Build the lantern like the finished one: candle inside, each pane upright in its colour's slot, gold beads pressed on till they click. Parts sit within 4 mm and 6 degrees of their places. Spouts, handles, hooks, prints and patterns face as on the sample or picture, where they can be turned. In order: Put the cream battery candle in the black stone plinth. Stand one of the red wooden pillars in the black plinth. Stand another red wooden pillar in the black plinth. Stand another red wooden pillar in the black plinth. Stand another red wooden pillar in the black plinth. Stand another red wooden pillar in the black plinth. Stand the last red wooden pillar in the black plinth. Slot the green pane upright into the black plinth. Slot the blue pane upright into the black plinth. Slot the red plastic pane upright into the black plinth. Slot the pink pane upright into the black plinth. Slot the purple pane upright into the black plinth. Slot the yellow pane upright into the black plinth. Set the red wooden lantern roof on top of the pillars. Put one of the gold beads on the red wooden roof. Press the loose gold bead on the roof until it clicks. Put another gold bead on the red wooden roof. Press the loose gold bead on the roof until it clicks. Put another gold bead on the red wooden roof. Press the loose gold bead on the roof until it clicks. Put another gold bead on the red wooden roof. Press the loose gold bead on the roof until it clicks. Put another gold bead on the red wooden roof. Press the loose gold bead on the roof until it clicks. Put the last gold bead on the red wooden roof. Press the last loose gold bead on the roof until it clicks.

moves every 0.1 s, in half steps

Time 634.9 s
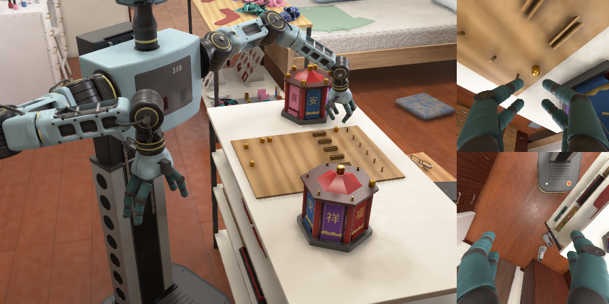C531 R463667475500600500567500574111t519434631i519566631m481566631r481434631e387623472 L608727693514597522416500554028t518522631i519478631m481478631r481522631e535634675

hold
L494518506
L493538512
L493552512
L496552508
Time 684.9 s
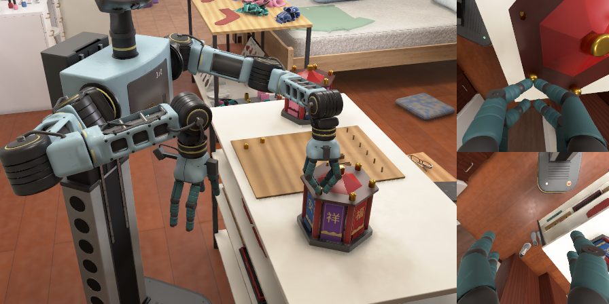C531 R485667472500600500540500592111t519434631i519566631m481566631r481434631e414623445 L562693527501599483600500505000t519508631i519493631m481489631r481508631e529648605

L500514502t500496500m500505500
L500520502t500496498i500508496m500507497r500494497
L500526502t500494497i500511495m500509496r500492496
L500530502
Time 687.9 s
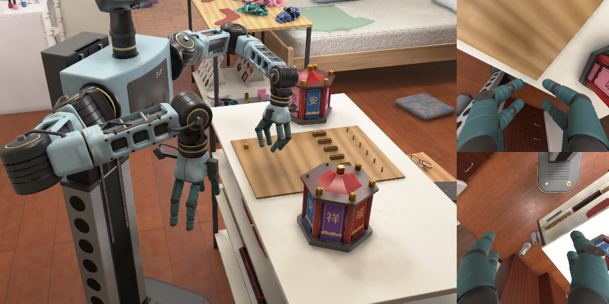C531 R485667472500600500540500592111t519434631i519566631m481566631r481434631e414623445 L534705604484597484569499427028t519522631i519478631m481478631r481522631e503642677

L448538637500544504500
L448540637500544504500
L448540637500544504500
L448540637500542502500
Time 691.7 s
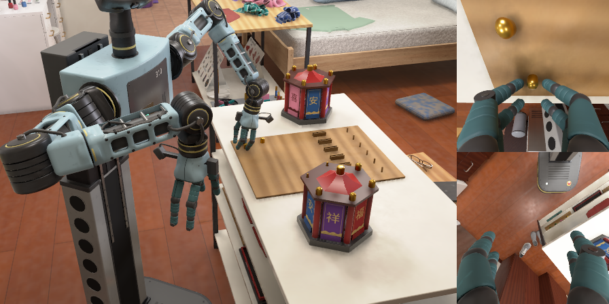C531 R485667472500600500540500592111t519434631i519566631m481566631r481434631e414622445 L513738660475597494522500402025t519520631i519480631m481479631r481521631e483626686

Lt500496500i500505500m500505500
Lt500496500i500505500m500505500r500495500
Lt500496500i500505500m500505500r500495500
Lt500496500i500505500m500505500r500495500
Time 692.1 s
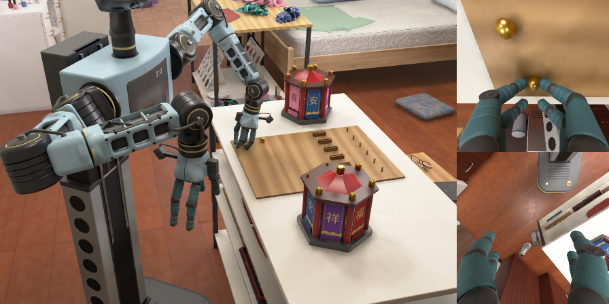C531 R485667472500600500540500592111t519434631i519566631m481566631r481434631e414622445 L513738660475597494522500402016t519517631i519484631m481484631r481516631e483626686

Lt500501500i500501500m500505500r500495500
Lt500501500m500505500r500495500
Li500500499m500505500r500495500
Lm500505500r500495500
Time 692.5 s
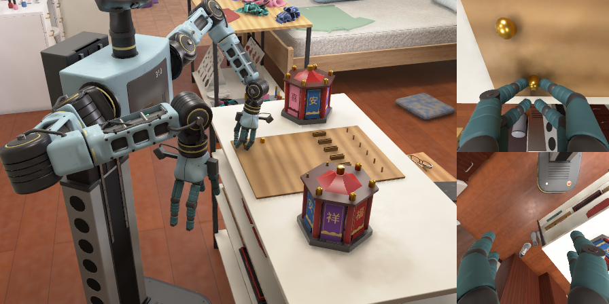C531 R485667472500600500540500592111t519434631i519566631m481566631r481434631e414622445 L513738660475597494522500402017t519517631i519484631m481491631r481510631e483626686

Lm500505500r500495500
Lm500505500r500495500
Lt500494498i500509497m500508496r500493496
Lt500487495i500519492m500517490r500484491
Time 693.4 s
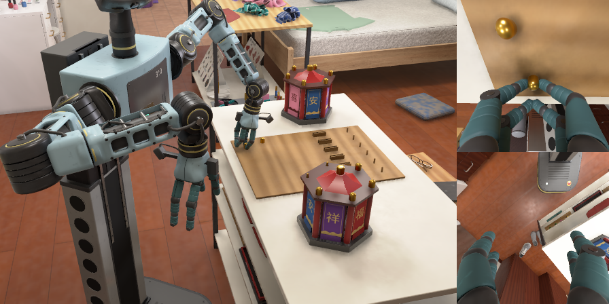C531 R485667472500600500540500592111t519434631i519566631m481566631r481434631e414622445 L513738660475597494522500402012t519515630i519487630m481495630r481506630e483626686

L503452486500498500500
L514432459500494500500
L525422429500492500500
L535424402500490500500
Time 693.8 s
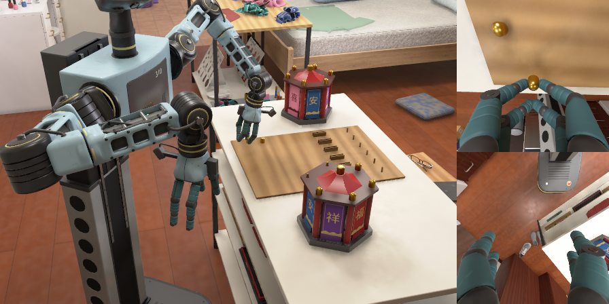C531 R485667473500600500540500592111t519434631i519566631m481566631r481434631e414622445 L515729655475597494524500403012t519515630i519487630m481495630r481506630e481623686

L541430386500488500500
L542438376500488500500
L544442372500488500500
L544446370500488500500
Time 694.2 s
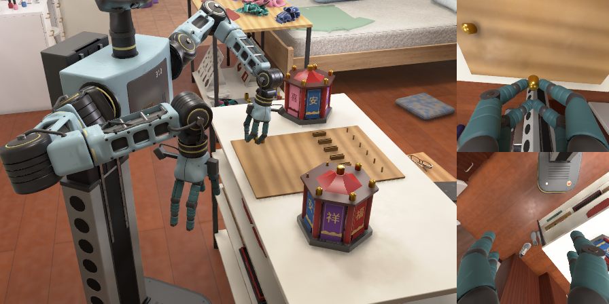C531 R485667472500600500540500592111t519434631i519566631m481566631r481434631e414622445 L523718634475597493531501405012t519515630i519487630m481495630r481506630e486628685

L546446368498488500500
L546448368498486500500
L546448370498486500500
L546448370500488500500
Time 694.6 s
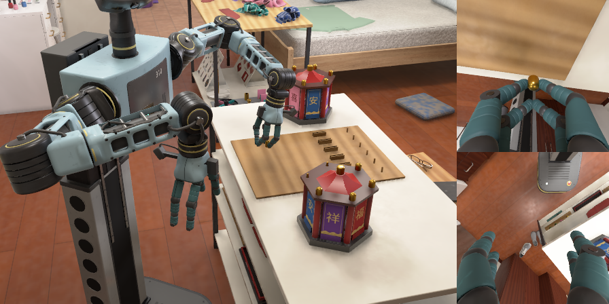C531 R485667472500600500540500592111t519434631i519566631m481566631r481434631e414622445 L531710613476597491537500407012t519515630i519487630m481495630r481506630e498639680

L546448370500488500500e590562422
L544448370500488498500e590552410
L544448368500488498500e586540404
L544446370498488498500
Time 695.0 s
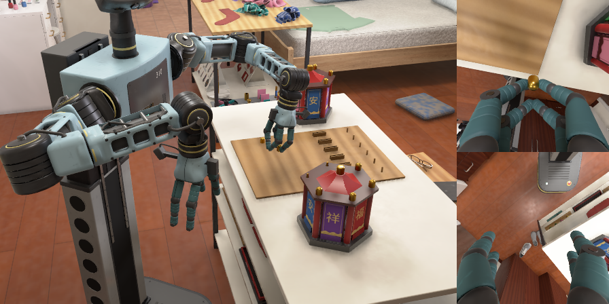C531 R485667472500600500540500592111t519434631i519566631m481566631r481434631e414623445 L538702592476597490543501410012t519515630i519487630m481495630r481506630e512648667

L544448370498488500500
L544448370498488500500
L544450370500488498500
L544452370500488498500
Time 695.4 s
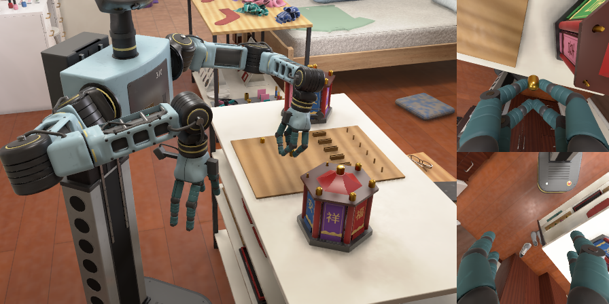C531 R485667472500600500540500592111t519434631i519566631m481566631r481434631e414623445 L545695574476596488548501412012t519515630i519487630m481495630r481506630e524651649

L544456374500488498500
L539464388
L532476408498494498500
L521492437
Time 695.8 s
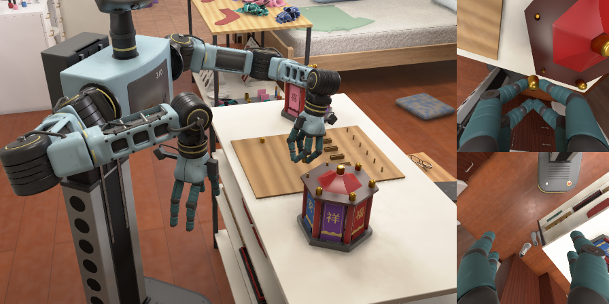C531 R485667472500600500540500592111t519434631i519566631m481566631r481434631e414623445 L552688554477597487553501415012t519515630i519487630m481495630r481506630e530649629

L514504461
L507510482
L504508494
hold
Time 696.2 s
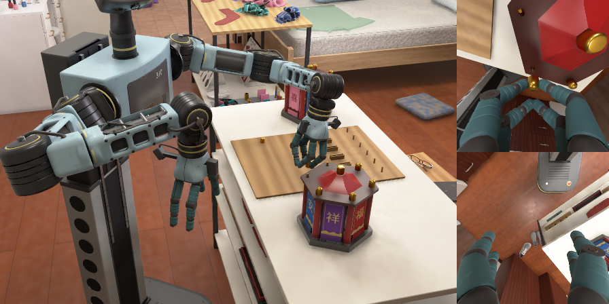C531 R485667472500600500540500592111t519434631i519566631m481566631r481434631e414623445 L554689550478597486553500415012t519515630i519487630m481495630r481506630e530649624

L498502502
hold
L498500502
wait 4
L498498504
hold
hold
L498500504
hold
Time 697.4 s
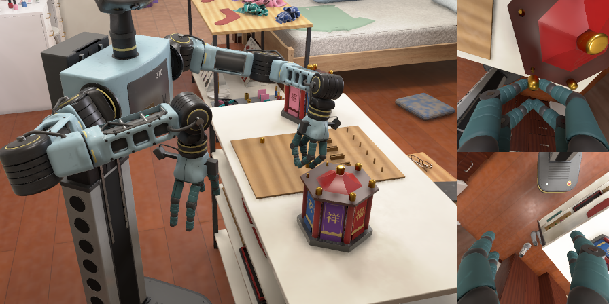C531 R485667472500600500540500592111t519434631i519566631m481566631r481434631e414623445 L554690550478597486553500415012t519515630i519487630m481495630r481506630e530649625

hold
L498502504
L500506504
L500510506
L500512504
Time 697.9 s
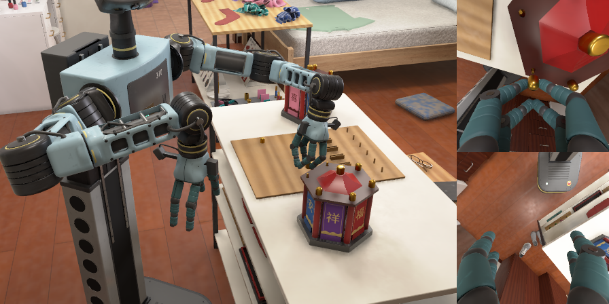C531 R485667472500600500540500592111t519434631i519566631m481566631r481434631e414623445 L554690550478597486553500415012t519515630i519487630m481495630r481506630e530650625

L500514504
L498514502
L498514502
L498514502
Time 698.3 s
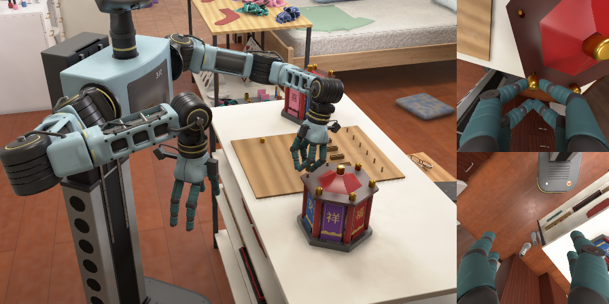C531 R485667472500600500540500592111t519434631i519566631m481566631r481434631e414623445 L554693551478597486553500415012t519515630i519487630m481495630r481506630e530651625

L498514502
L498514502
L498516502
L498514502
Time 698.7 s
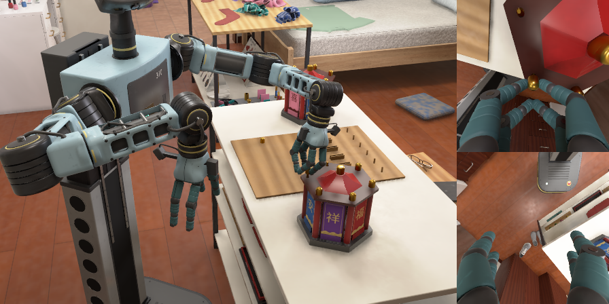C531 R485667472500600500540500592111t519434631i519566631m481566631r481434631e414623445 L554695550478597486553500415012t519515630i519487630m481495630r481506630e530652625

L498510502
hold
L500502504
hold
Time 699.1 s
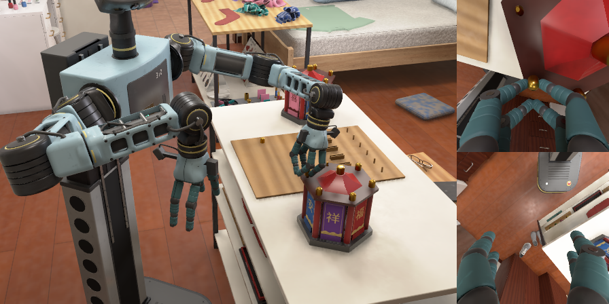C531 R485667472500600500540500592111t519434631i519566631m481566631r481434631e414623445 L554697550478597486553500415012t519515630i519487630m481495630r481506630e530652625

hold
Lt500493498i500513495m500511495r500489495
L500496502t501500500i500499500m500501500r500501500
L500494502t500502500i500498500m500498500r500502500
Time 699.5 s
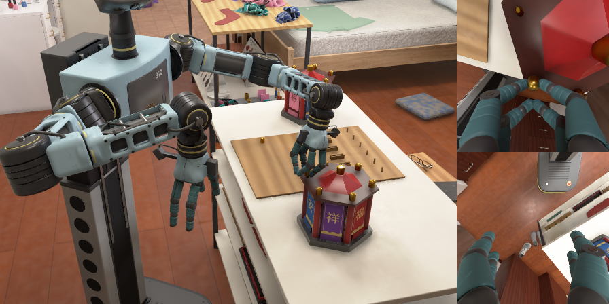C531 R485667472500600500540500592111t519434631i519566631m481566631r481434631e414623445 L554697551478597486553500415013t519515631i519486631m481495631r481506630e530652625

L500490502t500504500i500496500m500496500r500504500
L498482502t500504500i500496500m500495500r500504500
L498476502r500503500
L496474502t499500500i500499500m500491500r500508500
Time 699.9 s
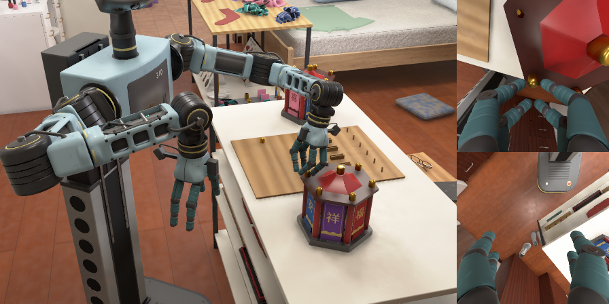C531 R485667472500600500540500592111t519434631i519566631m481566631r481434631e414623445 L554695551478597486553500415022t519520631i519482631m481490631r481511631e530651625

L498474502t500499500m500491500r500508500
L498480502
Li500499500
hold
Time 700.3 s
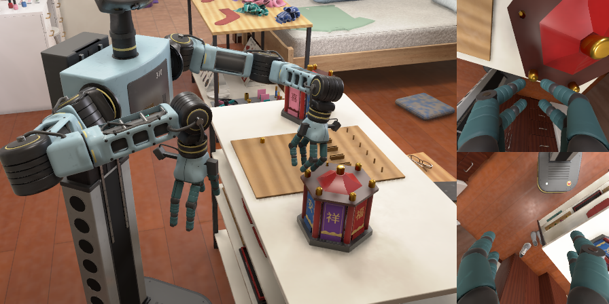C531 R485667472500600500540500592111t519434631i519566631m481566631r481434631e414623445 L554691551478597486553500415021t519519631i519481631m481482631r481518631e530650625

hold
hold
L496502500504500494500t500496500i500505500m500504500r500496500
L496504500507500488500
L494504498507500488500t500496500m500504500
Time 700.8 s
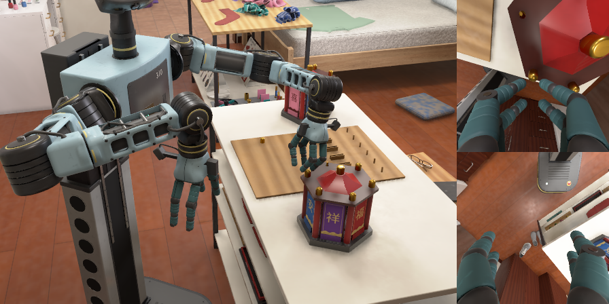C531 R485667472500600500540500592111t519434631i519566631m481566631r481434631e414623445 L554691550480597488553500415017t519516631i519483631m481484631r481516631e530650625

L496502500508500490500t500496500i500505500m500504500r500496500
L496504500504500494500t500496500i500505500m500504500r500496500
L498506502t500496500m500504500r500496500
L498506502t500496500i500505500m500504500r500496500
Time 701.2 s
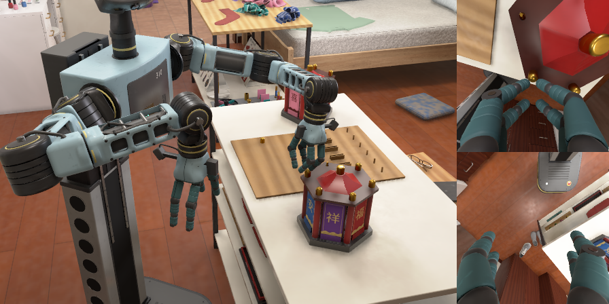C531 R485667472500600500540500592111t519434631i519566631m481566631r481434631e414623445 L554692550485598491553500415007t519512631i519488631m481488631r481512631e530649624

L498506502t500496500i500505500m500504500r500496500
L498510502t500496500i500505500m500504500r500496500
L498516502t500496500i500505500m500504500r500496500
L498520502t500496500m500504500r500496500
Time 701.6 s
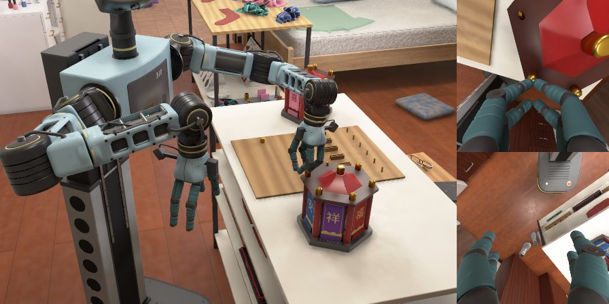C531 R485667472500600500540500592111t519434631i519566631m481566631r481434631e414623445 L554694550485598491553500415000t519508631i519493631m481492631r481508631e530650625

L498522502t500495498i500509496m500508497r500493497
L500528502
L500532502
hold
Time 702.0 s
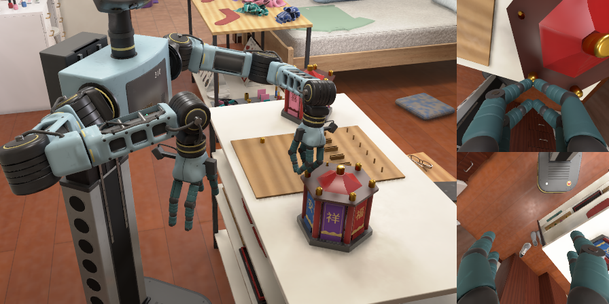C531 R484667472500600500540500592111t519434631i519566631m481566631r481434631e414623445 L553694550486599491553499415000t519508631i519492631m481494631r481506630e530650624

hold
hold
L500502502t500495498i500509497m500505497
L498478506500502504500t500499499i500504498m500500498r500499498
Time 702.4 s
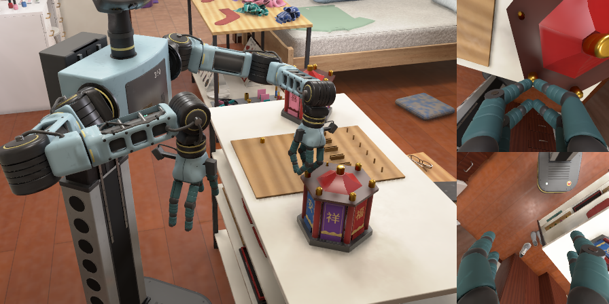C531 R484667472500600500540500592111t519434631i519566631m481566631r481434631e414623445 L554695550487599491553500416000t519508631i519492631m481494630r481506630e530650624

L494458532500508504500t500508500i500494500m500491500r500509500
L485444565498516502500t500514501i500487501m500485501r500515501
L475458601498524500500t500514501i500485501m500486501
L470486626500528500500r500510501
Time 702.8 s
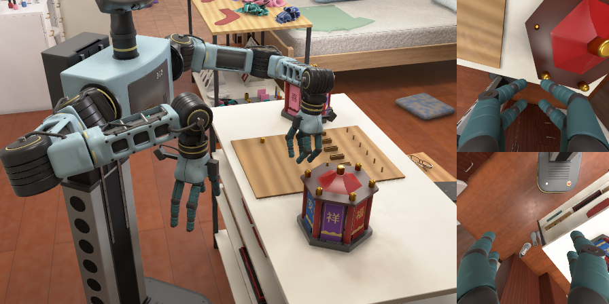C531 R485667472500600500540500592111t519434631i519566631m481566631r481434631e414623445 L552688560485599492546500411023t519520631i519481631m481481631r481519631e530648631

L470514638500530500500
L473532639500530502500t500501500m500498500
L473540639500530502500
L471542640502530502500
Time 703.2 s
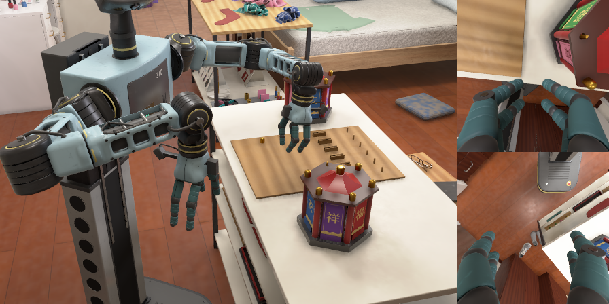C531 R485667472500600500540500592111t519434631i519566631m481566631r481434631e414623445 L548693581484599494531499405028t519522631i519478631m481478631r481522631e524649651

L469542640502530502500
L469542640502530502500
L469544640502530502500
L471544640502528500500
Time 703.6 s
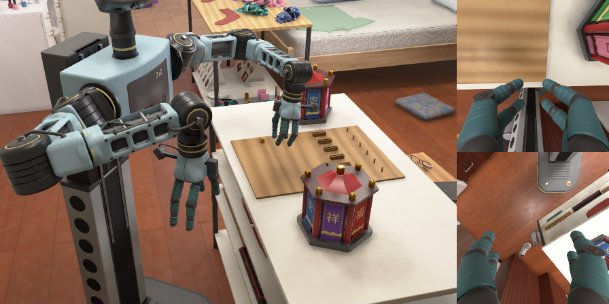C531 R485667472500600500540500592111t519434631i519566631m481566631r481434631e414623445 L543699601483599497517500402028t519522631i519478631m481478631r481522631e512646668

L470544638502528500500
L470544638500528500500
L470542638500530500500
L470542638500530500500
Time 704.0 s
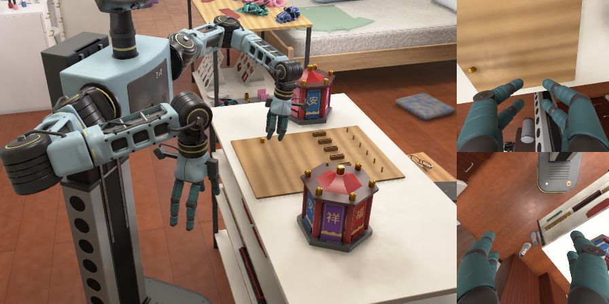C531 R485667472500600500540500592111t519434631i519566631m481566631r481434631e414623445 L538707625483599499500499400028t519522631i519478631m481478631r481522631e499639680

L470542638502530500500
L470542638502530500500
L470544636502530500500
L470544636502528500500
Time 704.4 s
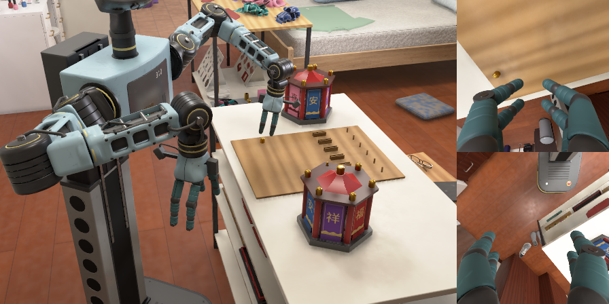C531 R485667472500600500540500592111t519434631i519566631m481566631r481434631e414623445 L534714647483599503484500401028t519522631i519478631m481478631r481522631e487630685

L470546634502528500500e453468512
L472548627502526500500
L475546609
L480544587500510500500
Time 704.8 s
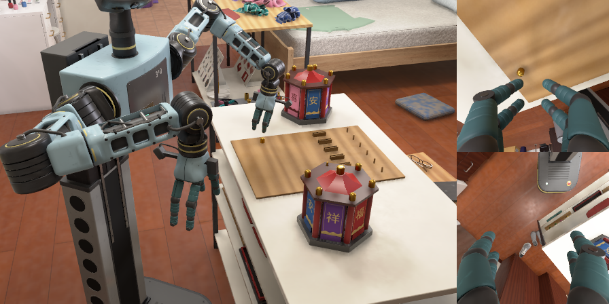C531 R485667472500600500540500592111t519434631i519566631m481566631r481434631e414622445 L530721664483598505472500404028t519522631i519478631m481478631r481522631e480625687

L487536559
L492528532
L495520514
L496512506
